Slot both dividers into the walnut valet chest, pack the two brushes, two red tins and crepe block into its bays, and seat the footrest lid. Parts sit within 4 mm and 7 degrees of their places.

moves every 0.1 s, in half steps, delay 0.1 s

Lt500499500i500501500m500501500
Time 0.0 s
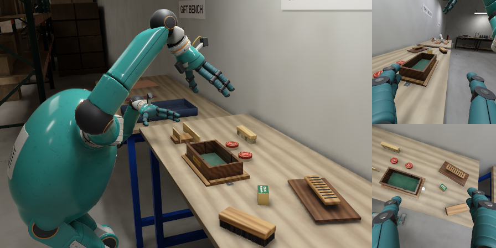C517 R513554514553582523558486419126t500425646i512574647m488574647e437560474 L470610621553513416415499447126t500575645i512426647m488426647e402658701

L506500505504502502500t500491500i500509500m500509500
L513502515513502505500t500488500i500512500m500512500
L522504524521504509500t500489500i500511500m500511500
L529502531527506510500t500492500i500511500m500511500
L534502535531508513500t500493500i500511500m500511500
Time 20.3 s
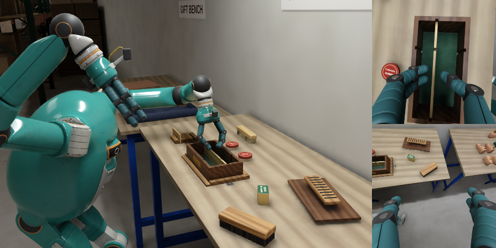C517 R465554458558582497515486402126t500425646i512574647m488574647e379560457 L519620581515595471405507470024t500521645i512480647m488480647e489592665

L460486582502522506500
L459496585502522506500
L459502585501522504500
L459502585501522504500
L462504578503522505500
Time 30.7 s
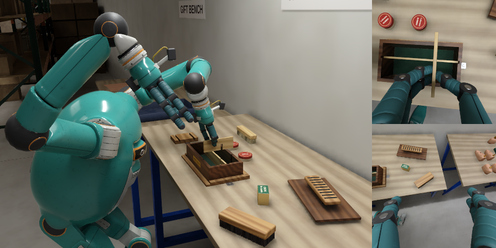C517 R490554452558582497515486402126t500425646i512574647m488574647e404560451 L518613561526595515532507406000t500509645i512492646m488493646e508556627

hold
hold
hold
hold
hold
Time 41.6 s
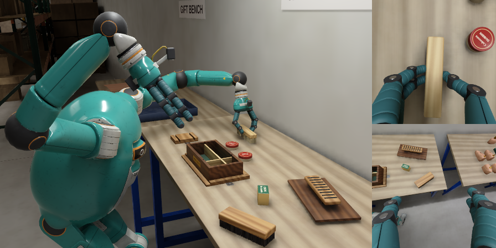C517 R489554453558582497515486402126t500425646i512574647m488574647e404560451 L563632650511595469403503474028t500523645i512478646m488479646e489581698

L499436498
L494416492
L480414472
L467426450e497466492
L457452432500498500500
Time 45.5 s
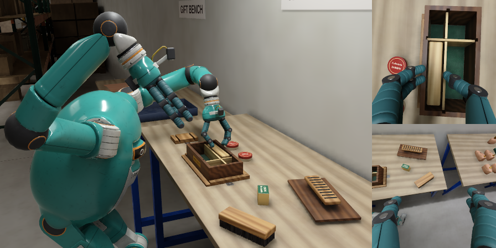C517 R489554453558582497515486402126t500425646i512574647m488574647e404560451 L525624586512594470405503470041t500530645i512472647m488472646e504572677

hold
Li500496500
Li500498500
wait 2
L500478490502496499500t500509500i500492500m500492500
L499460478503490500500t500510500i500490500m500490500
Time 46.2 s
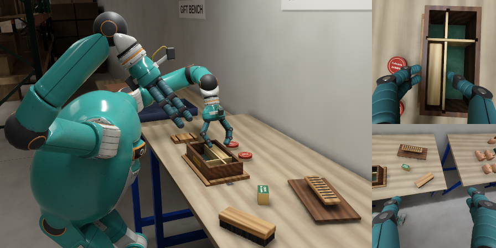C517 R489554453558582497515486402126t500425646i512574647m488574647e404560451 L525623586512595470405503469051t500534645i512467647m488466646e504571676

L501462456500478500500t500509500i500491500
L504478436500468500500
L504492426502464499500
L503498424502464499500
L504500429500466500500e513480418
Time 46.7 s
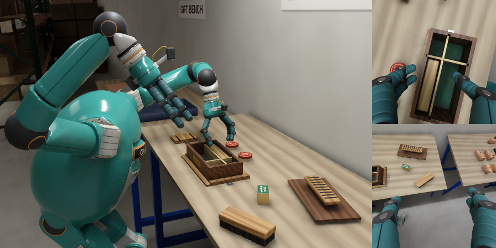C517 R489554453558582497515486402126t500425646i512574647m488574647e404560451 L526617571519595475415503447070t500544645i512457647m488457646e510565657

L504502436500468500500
L502502447499474498500
L500500461499482498500
L501500480500490500500
L501500494
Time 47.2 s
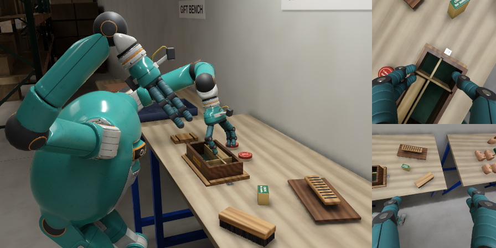C517 R489554453558582497515486402126t500425646i512574647m488574647e404560451 L527617557524595481430503428071t500544645i512457647m488457646e511563643

hold
hold
hold
B500498500
B500495500
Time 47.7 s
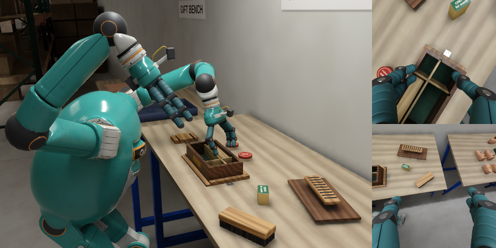C517 R489554453558582497515486402126t500425646i512574647m488574647e404560451 L527617557525595481431503428071t500544645i512457647m488457646e511563642

B501491500
B502487500
B502483500
B502480500
B503477500
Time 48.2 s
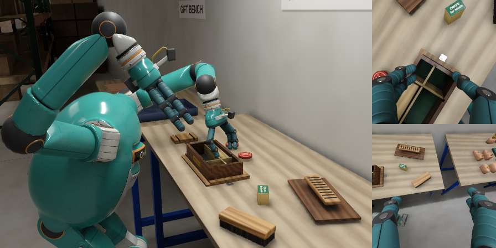C517 R490554445558582497515486402126t500425646i512574647m488574647e404560444 L528617549524595481431503428071t500544645i512457647m488457646e511563635

B503475500
B503472500
B504469500
B504467500
B504465500
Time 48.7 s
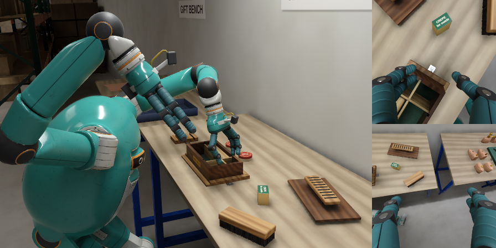C517 R491554427558582497515486402126t500425646i512574647m488574647e405560428 L529617532525595481431503428071t500544645i512457647m488457646e512563619

B504463500
B505462500
B505462500
B505461501
B504461501
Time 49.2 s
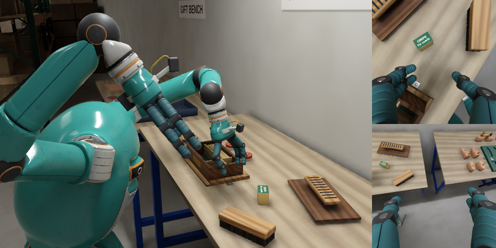C517 R492554407558582497516486402126t500425646i512574647m488574647e407560407 L530617511525595481431503428071t500544645i512457647m488457646e514563599

B504461500
B504462500
B505463500
B505465500
B504466500
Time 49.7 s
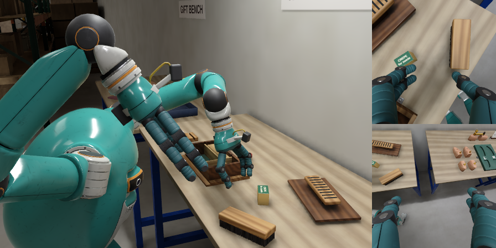C517 R494554388558582497516486402126t500425646i512574647m488574647e408560387 L531617492525595481431503428071t500544645i512457647m488457646e515563578

B503468500
B503470500
B503473500
B503476500
B503479500
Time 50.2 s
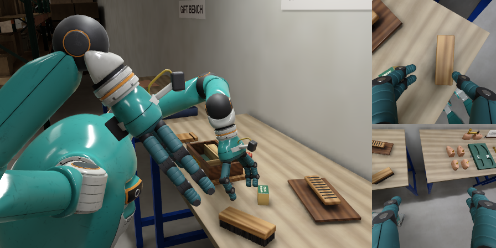C517 R494554372558582497516486402126t500425646i512574647m488574647e409560371 L532617477525595481431503428071t500544645i512457647m488457646e515563562

B502482500
B502486500
B501489500
B501493500
hold
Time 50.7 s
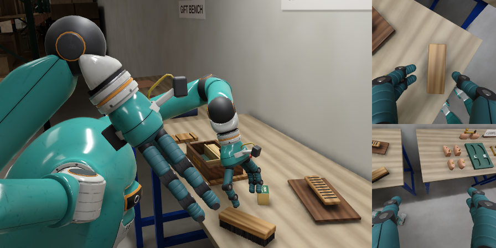C517 R495554365558582498516486402126t500425646i512574647m488574647e409560364 L532617469525595481431503428071t500544645i512457647m488457646e516563555

hold
hold
hold
hold
hold
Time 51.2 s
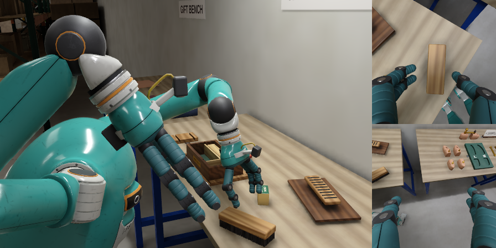C517 R495554365558582497516486402126t500425646i512574647m488574647e409560364 L532617470525595481431503428071t500544645i512457647m488457646e516563555

hold
L499524496
L500550493499500498500
L500564493
L499562496
L499554498
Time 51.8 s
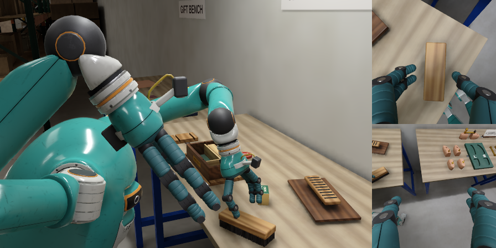C517 R495554365558582497516486402126t500425646i512574647m488574647e409560364 L533627468525595481431504428071t500544645i512457647m488457646e518569554

L500540500
L500522500
L500506500
hold
hold
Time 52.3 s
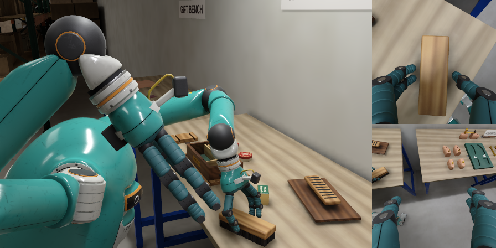C517 R495554365558582497516486402126t500425646i512574647m488574647e409560364 L532634468525595480431504428071t500544645i512457647m488457646e519572554

Lt500495500i500505500m500505500
hold
Lt500495500i500505500m500505500
Lt500495500i500505500m500505500
Lt500495500i500505500m500505500
Lt500495500i500505500m500505500
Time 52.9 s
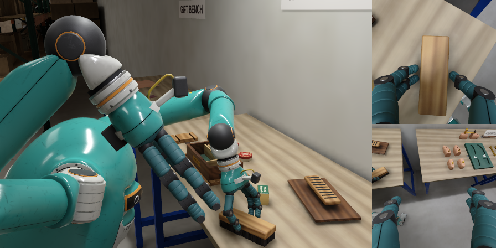C517 R495554365558582497516486402126t500425646i512574647m488574647e409560364 L532634468525595480431504428057t500537646i512464647m488464646e519572554

Lt500495500i500505500m500505500
Lt500495500i500505500m500505500
Lt500499500i500501500m500501500
Lt500491498i500507499m500506499
Lt500483495i500513497m500513497
Lt500477493i500518496m500517496
L500498500
L500494500t500478494i500518496m500518496
L500484500
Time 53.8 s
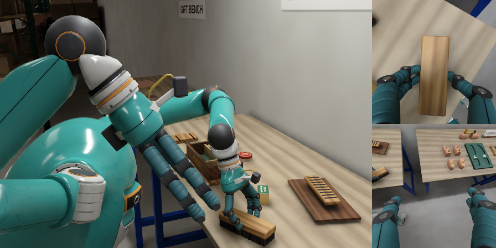C517 R495554365558582497516486402126t500425646i512574647m488574647e409560364 L532634468525595480431504428049t500533645i512467647m488467646e519572554

L500468500
L500446503500502500500
L501420509500504500500
L501412526500510500500e483454531
L504420554500520500500
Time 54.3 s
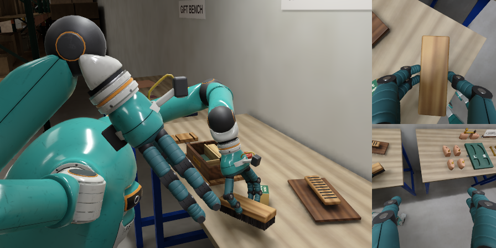C517 R495554365558582497516486402126t500425646i512574647m488574647e409560364 L533618471525595479428503431048t500533645i512467647m488468646e516564557

L506444579500528500500
L508472592501534502500
L509490596501536502500
L510498598500536500500
L509500599500536500500
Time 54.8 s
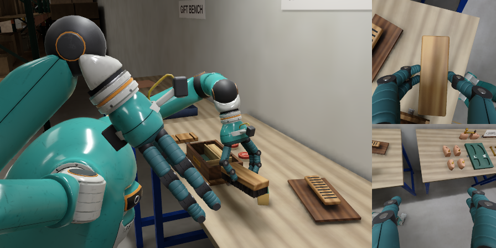C517 R495554365558582498516486402126t500425646i512574647m488574647e409560364 L535610497517595472409503458048t500533645i512467647m488468646e510566583

L509500599501536502500e458514586
L509500596501536502500
L509500596502538499500
L508500595502536499500
L509500589501534502500
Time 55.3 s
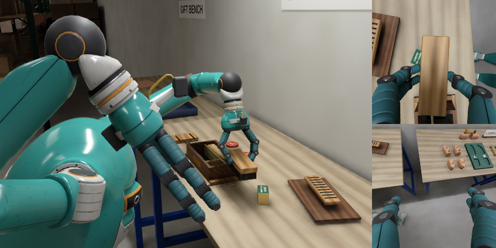C517 R495554365558582498516486402126t500425646i512574647m488574647e409560364 L536610523507595468401504490048t500533645i512467647m488468646e498570604

L508504575501528502500
L505508555500522500500
L503508535500514500500
hold
hold
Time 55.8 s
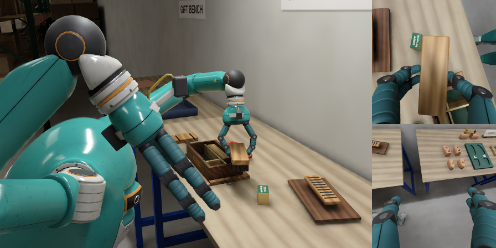C517 R495554365558582497516486402126t500425646i512574647m488574647e409560364 L537612534502595468400503504048t500533645i512467647m488468646e492573610

hold
hold
B500500501
B499502509
B498505525
B496508542
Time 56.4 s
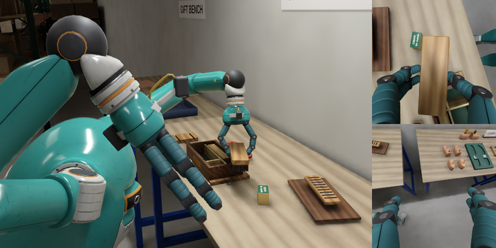C517 R497554367558582499517486403126t500425646i512574647m488574647e413560365 L536612536502595468400503502048t500533645i512467647m488468646e488573614

B495511555
B494513563
B494513566
B494512563
B495511555
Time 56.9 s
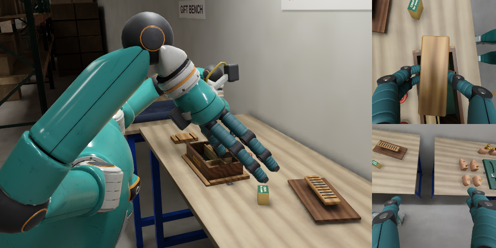C517 R520554395556582511538486409126t500425646i512574647m488574647e439560374 L521612568509595469402503480048t500533645i512467647m488468646e456573634

B496509543
B498505526
B499502510
hold
hold
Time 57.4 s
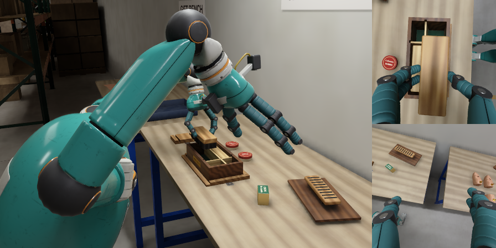C517 R529554410555582517548486413126t500425646i512574647m488574647e449560380 L511612583513595470405503470048t500533645i512467647m488468646e442573639

hold
hold
hold
hold
L500512500
L500526500
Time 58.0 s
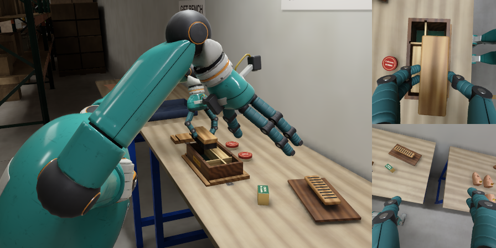C517 R528554410555582517548486413126t500425646i512574647m488574647e449560379 L511612583513595470405503470048t500533645i512467647m488468646e442573639

L500532500500500497500
L499530498
L499530498
L500530500
L500528500
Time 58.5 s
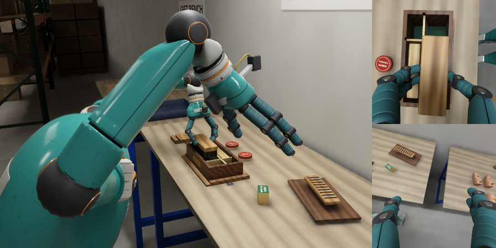C517 R528554410555582517548486413126t500425646i512574647m488574647e449560379 L511622583514595471405505470048t500533645i512467647m488468646e441576640

L500524500
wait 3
L500500500
Lt500484496i500514497m500514497
Lt500494499i500505499m500505499
Lt500501500i500499500m500499500
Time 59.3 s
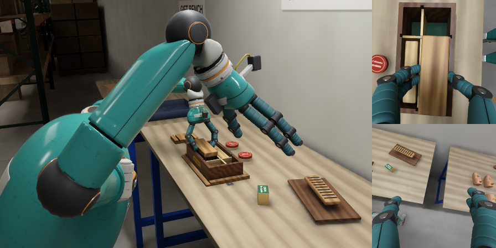C517 R528554410555582517548486413126t500425646i512574647m488574647e449560379 L511624583514595471405505470051t500534645i512467647m488467646e441577641

Lt500502500i500498500m500498500
Lt500503500i500497500m500497500
Lt500503500i500496500m500496500
Lt500509500i500491500m500490500
Lm500492500
Lm500494500
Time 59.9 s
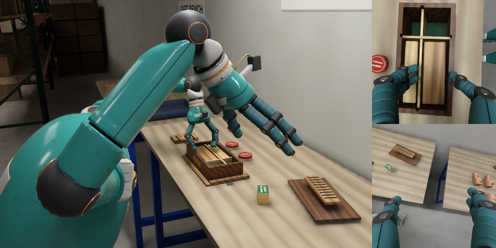C517 R528554410555582517548486413126t500425646i512574647m488574647e449560379 L511624583514595471405505470067t500542645i512459647m488458647e441577641

Lt500503500
hold
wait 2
L503478505500496500500t500501500i500499500m500499500
L512458514500492500500
L531458537500484503500
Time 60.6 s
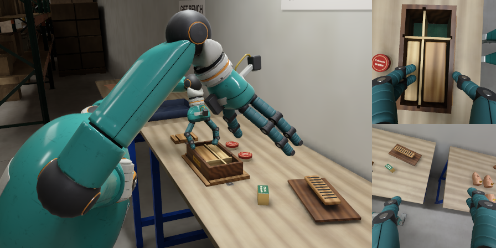C517 R528554410555582517548486413126t500425646i512574647m488574647e449560379 L512620584515595471406505467072t500545645i512456647m488456646e441576640

L549474559500474503500
L561486572500468503500e513494494
L563494573500466503500
L563498573500466503500
L562500574500466500500
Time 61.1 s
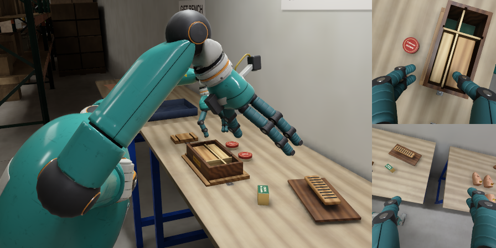C517 R528554410555582517548486413126t500425646i512574647m488574647e449560379 L527616602519595475418501442073t500546645i512456647m488456646e446575638

L563502576500466500500
L562506571500466503500
L556520563500468503500
L546534551501474502500
L527542532502486499500
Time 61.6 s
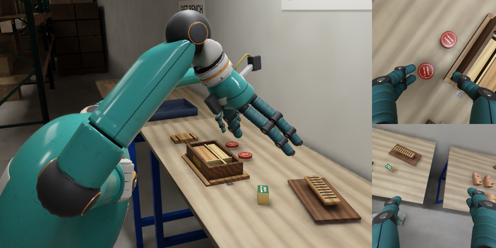C517 R528554410555582517548486413126t500425646i512574647m488574647e449560379 L542620621523595480439499421073t500546645i512456647m488456646e455578634

L511540512
L501526504502498499500
hold
L500500500500500500500
hold
hold
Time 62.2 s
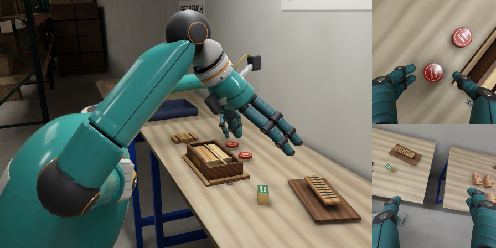C517 R528554410555582517548486413126t500425646i512574647m488574647e449560379 L544626623525595482441500420073t500546645i512456647m488456646e455581635

L498518501
L497538502e492508506
L495550503
L497548502
L498544501
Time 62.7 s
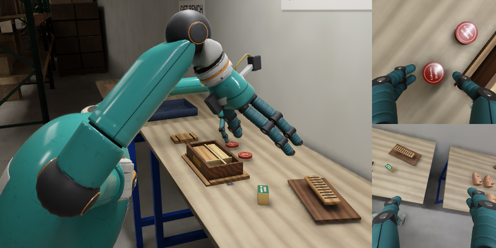C517 R528554410555582517548486413126t500425646i512574647m488574647e448560379 L543634623525595482440500420073t500546645i512456647m488456646e454583636

L500530500
L500516500
hold
hold
Lt500495500i500504500m500504500
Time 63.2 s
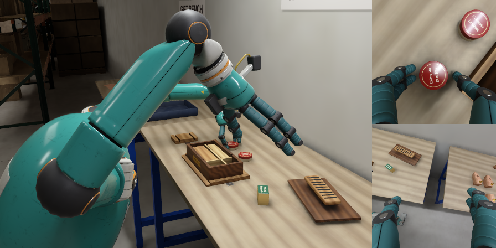C517 R528554410555582517548486413126t500425646i512574647m488574647e448560379 L543639623525595482440500420072t500545645i512456647m488456646e454585636

Li500505500m500505500
Lt500495500i500505500m500505500
Lt500495500i500505500m500505500
Lt500495500i500505500m500505500
Lt500495500i500505500m500505500
Lt500495500i500505500m500505500
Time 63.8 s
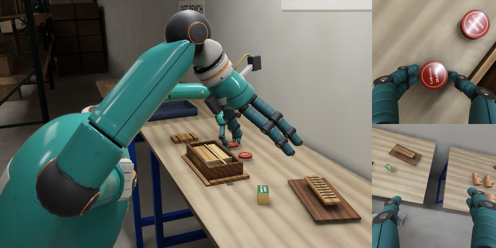C517 R528554410555582517548486413126t500425646i512574647m488574647e448560379 L543639623525595482440500420058t500538645i512463647m488463646e454585636

Lt500495500i500505500m500505500
Lt500495500i500505500m500505500
Lt500499500i500501500m500501500
Lt500492499i500506499m500505499
Lt500485497i500511498m500511498
Lt500479494i500516496m500516496
L500496500
L500490500t500480494i500517496m500517496
L500474500
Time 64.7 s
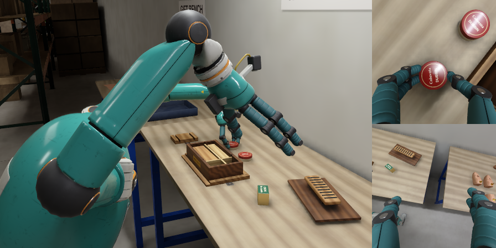C517 R528554410555582517548486413126t500425646i512574647m488574647e448560379 L543639623525595482440500420048t500532645i512468647m488467646e454585636

L499456498
L497430492
L495410482
L485414457500498500500
L474434428500496500500
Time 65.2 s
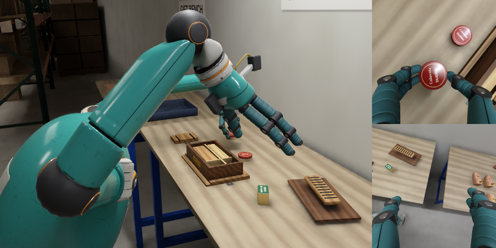C517 R528554410555582517548486413126t500425646i512574647m488574647e448560379 L541620618525595482441500419048t500532645i512468647m488467646e454578635

L468462410500494500500e487476502
L464484400500492500500e487480502
L462498397500492500500e494484499
L462500397500494500500
L464500396498494501500
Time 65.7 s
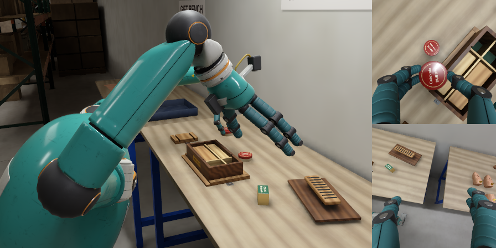C517 R528554410555582517548486413126t500425646i512574647m488574647e449560379 L533615595526595484446501416048t500532645i512468647m488467646e452573635

L464500396498492501500
L464500396500492500500
L465502398500494500500
L465504402498494501500
L468510413498494501500e535488470
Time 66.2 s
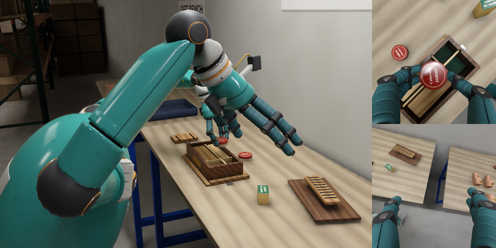C517 R528554410555582517548486413126t500425646i512574647m488574647e449560379 L524615566527595485451501413048t500532645i512468647m488467646e460571629

L478520437500496500500e527492476
L488528462500498500500
L494522485
hold
L500500500
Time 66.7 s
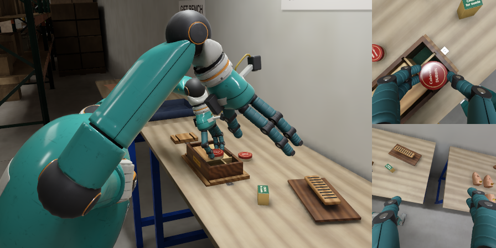C517 R528554410555582517548486413126t500425646i512574647m488574647e449560379 L519620554527595486454500411048t500532645i512468647m488467646e464570626

hold
L500502500
L498510501
L496520501497498500500
L497522500
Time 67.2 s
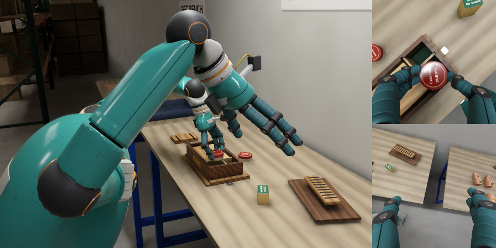C517 R528554410555582517548486413126t500425646i512574647m488574647e449560379 L519622554528595485454500411048t500532645i512468647m488467646e464571626

L500520500
L500512500
hold
hold
hold
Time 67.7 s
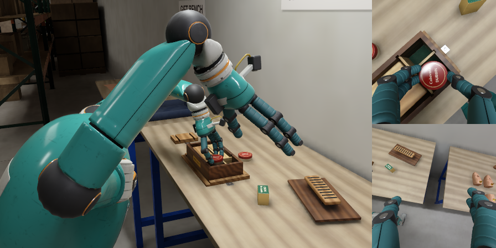C517 R528554410555582517548486413126t500425646i512574647m488574647e449560379 L519625554528595485454499411048t500533645i512468647m488467646e464573627

Lt500490498i500509499m500508499
Lt500499500i500501500m500501500
Lt500501500i500499500m500499500
Lt500502500i500497500m500497500
Lt500503500i500496500m500496500
Lt500508500i500492500m500492500
Lt500511500i500490500m500491500
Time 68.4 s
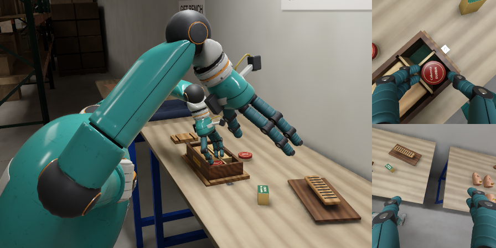C517 R528554410555582517548486413126t500425646i512574647m488574647e449560379 L519625554528595485454499411058t500537646i512463647m488462647e464573627

hold
hold
Lm500498500
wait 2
L502478503t500499500
L510458510501496502500
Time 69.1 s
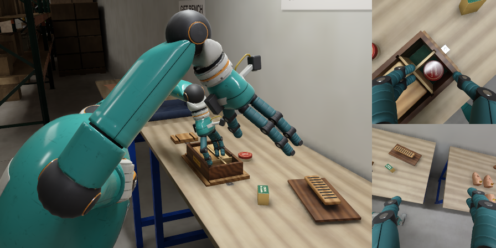C517 R528554410555582517548486413126t500425646i512574647m488574647e449560379 L519623555528595485454499411074t500546645i512455647m488455647e464572627

L529456531501486502500
L550468550500478500500
L563482566500472500500
L567494571502470499500e498498501
L565500569502470499500e503500498
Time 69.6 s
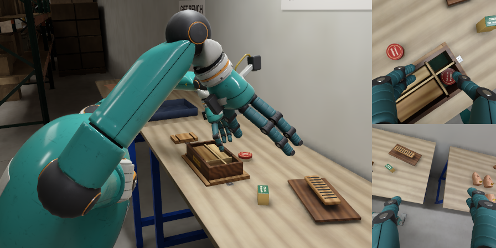C517 R528554410555582517548486413126t500425646i512574647m488574647e449560379 L532616569529595491473499404073t500545645i512455647m488455647e463570626

L565498569502470499500e507502495
L565504569500470500500e515506490
L564508567500470500500e518508487
L557520560502474499500e518510487
L546532548502480499500
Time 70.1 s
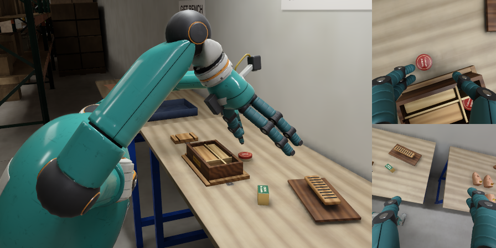C517 R528554410555582517548486413126t500425646i512574647m488574647e448560379 L549618587530595500500500400073t500545645i512455647m488455647e467572624

L527540528502488499500
L511538509
L501524502
hold
L500500500
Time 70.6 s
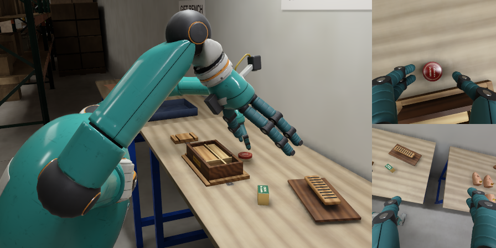C517 R528554410555582517548486413126t500425646i512574647m488574647e449560379 L552626591531595502505501400073t500545645i512455647m488455647e468575624

hold
L500504500
L498520501
L498538504498498501500
L499548506
L498550504
